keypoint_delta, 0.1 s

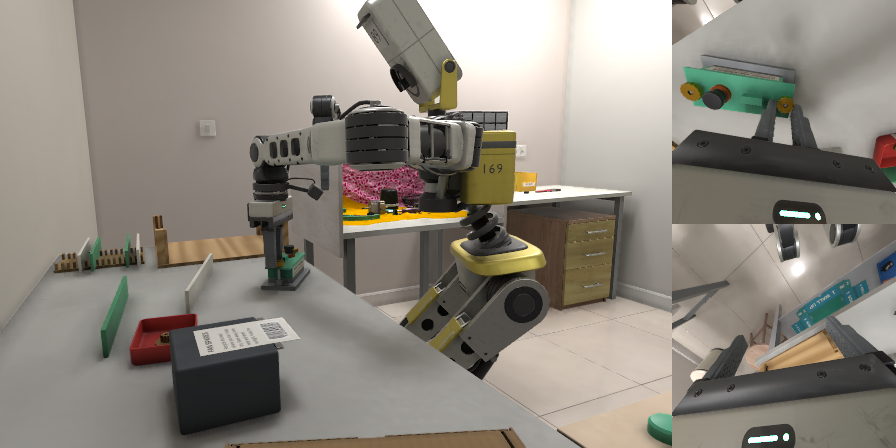R -32 108 1296, 0 100 0, 0 0 -100, 110. L -126 220 887, -1 100 0, -24 0 -97, 21. Base. Camera 1022, 0 17 99, 100 2 0

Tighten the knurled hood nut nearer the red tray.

R500500500 L501501499507500518497500478 B500500500
